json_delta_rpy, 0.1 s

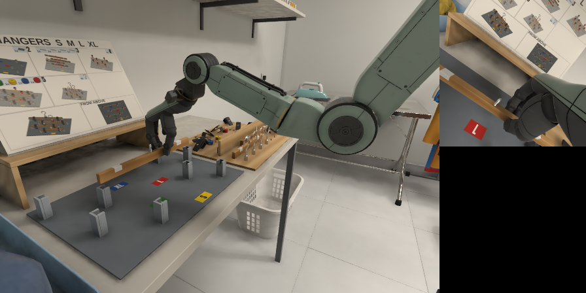R 717 -91 86, 2 1 -100, 96 -26 2, 6, tips 20 43 148, 31 68 150, 9 69 150, -14 52 67. Base. Camera 365 490 346, 27 -89 -36, -95 -30 2

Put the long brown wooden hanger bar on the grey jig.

{"arm": {"position": {"x": -0.4, "y": -0.3, "z": -1.7}, "grip": 0.00}}
